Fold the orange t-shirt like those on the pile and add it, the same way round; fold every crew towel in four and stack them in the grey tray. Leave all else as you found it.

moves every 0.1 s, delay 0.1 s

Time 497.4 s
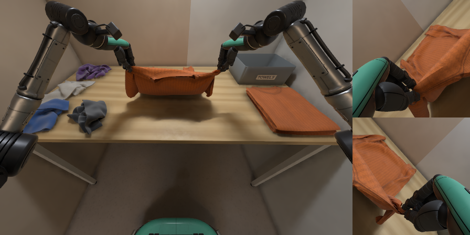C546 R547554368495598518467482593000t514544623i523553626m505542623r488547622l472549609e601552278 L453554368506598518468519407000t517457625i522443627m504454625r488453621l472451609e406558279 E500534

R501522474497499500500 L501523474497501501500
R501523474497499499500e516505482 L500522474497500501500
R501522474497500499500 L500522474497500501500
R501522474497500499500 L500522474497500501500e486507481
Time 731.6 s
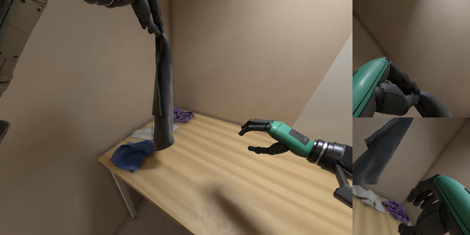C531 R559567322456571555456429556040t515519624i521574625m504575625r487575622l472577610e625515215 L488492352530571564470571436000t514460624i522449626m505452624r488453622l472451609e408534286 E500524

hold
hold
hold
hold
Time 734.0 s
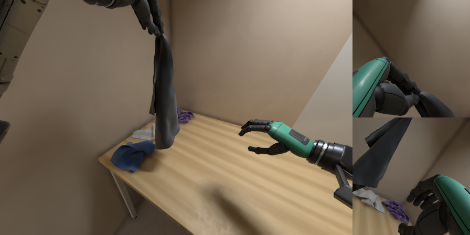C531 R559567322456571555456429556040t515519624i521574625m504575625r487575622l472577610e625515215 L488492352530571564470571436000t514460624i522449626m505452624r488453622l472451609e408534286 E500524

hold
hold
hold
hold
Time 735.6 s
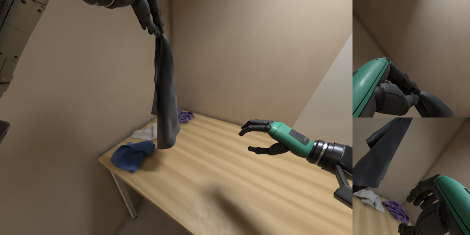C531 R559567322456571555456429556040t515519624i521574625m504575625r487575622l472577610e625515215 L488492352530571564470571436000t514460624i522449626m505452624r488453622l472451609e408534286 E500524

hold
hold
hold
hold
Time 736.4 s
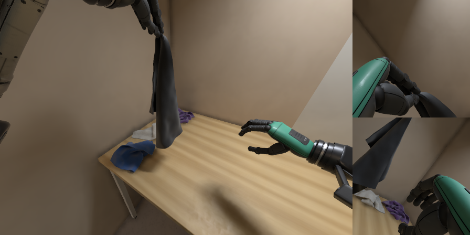C531 R559567322456571555456429556040t515519624i521574625m504575625r487575622l472577610e625515215 L488492352530571564470571436000t514460624i522449626m505452624r488453622l472451609e408534286 E500524

hold
hold
hold
hold
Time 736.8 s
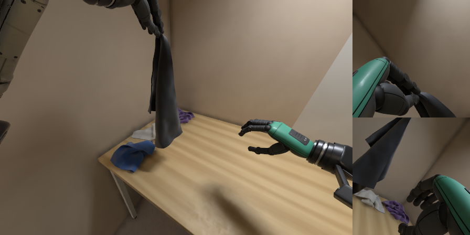C531 R559567322456571555456429556040t515519624i521574625m504575625r487575622l472577610e625515215 L488492352530571564470571436000t514460624i522449626m505452624r488453622l472451609e408534286 E500524

hold
hold
hold
hold
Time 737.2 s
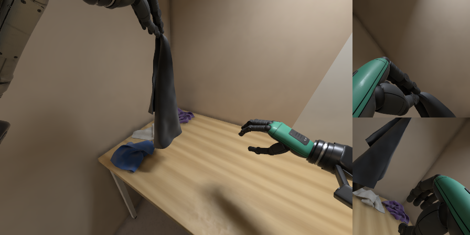C531 R559567322456571555456429556040t515519624i521574625m504575625r487575622l472577610e625515215 L488492352530571564470571436000t514460624i522449626m505452624r488453622l472451609e408534286 E500524

hold
hold
hold
hold
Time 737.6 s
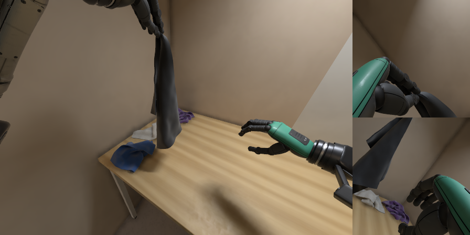C531 R559567322456571555456429556040t515519624i521574625m504575625r487575622l472577610e625515215 L488492352530571564470571436000t514460624i522449626m505452624r488453622l472451609e408534286 E500524

hold
hold
hold
hold
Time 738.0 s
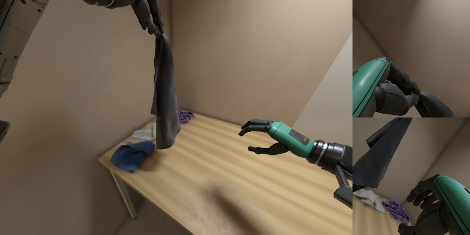C531 R559567322456571555456429556040t515519624i521574625m504575625r487575622l472577610e625515215 L488492352530571564470571436000t514460624i522449626m505452624r488453622l472451609e408534286 E500524

hold
hold
hold
hold
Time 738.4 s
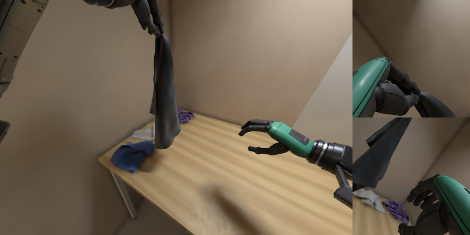C531 R559567322456571555456429556040t515519624i521574625m504575625r487575622l472577610e625515215 L488492352530571564470571436000t514460624i522449626m505452624r488453622l472451609e408534286 E500524

hold
hold
hold
hold
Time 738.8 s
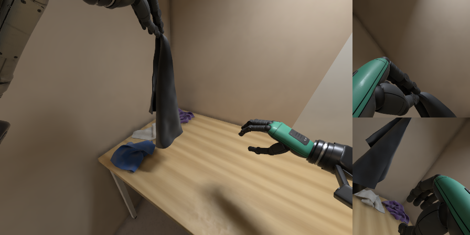C531 R559567322456571555456429556040t515519624i521574625m504575625r487575622l472577610e625515215 L488492352530571564470571436000t514460624i522449626m505452624r488453622l472451609e408534286 E500524

hold
hold
hold
hold
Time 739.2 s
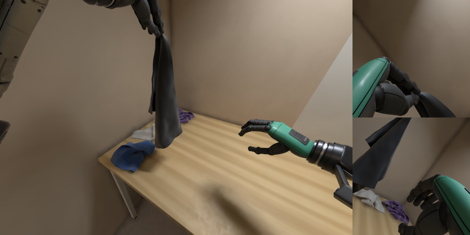C531 R559567322456571555456429556040t515519624i521574625m504575625r487575622l472577610e625515215 L488492352530571564470571436000t514460624i522449626m505452624r488453622l472451609e408534286 E500524

hold
hold
hold
hold
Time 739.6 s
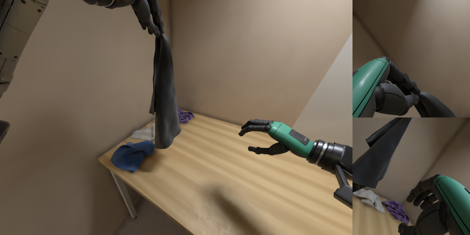C531 R559567322456571555456429556040t515519624i521574625m504575625r487575622l472577610e625515215 L488492352530571564470571436000t514460624i522449626m505452624r488453622l472451609e408534286 E500524

hold
hold
hold
hold
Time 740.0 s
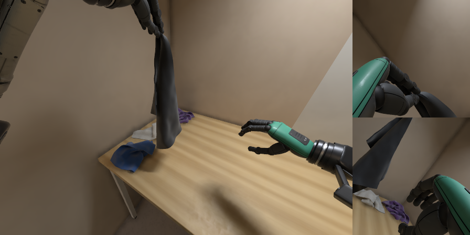C531 R559567322456571555456429556040t515519624i521574625m504575625r487575622l472577610e625515215 L488492352530571564470571436000t514460624i522449626m505452624r488453622l472451609e408534286 E500524

B500499499
B498496494
B494490486
B489483477
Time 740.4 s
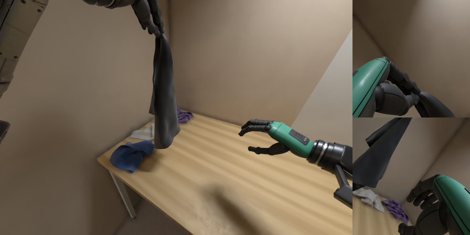C531 R559567322456571555456430556040t515519624i521574625m504575625r487575622l472577610e626515215 L488492352530571564470571436000t514460624i522449626m505452624r488453622l472451609e408534286 E500524

B486476469
B482470461
B479466454
B476462448
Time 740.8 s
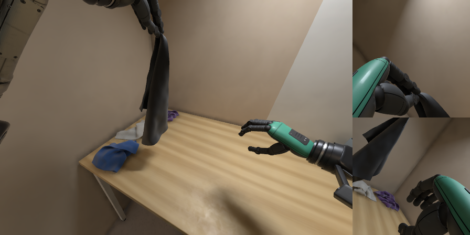C531 R559567322456571555456430556040t515519624i521574625m504575625r487575622l472577610e626515215 L488492352530571564470571436000t514460624i522449626m505452625r488453622l472451609e408534286 E500524

R500499499 B475459444
B473457442
B472457441
B472457441
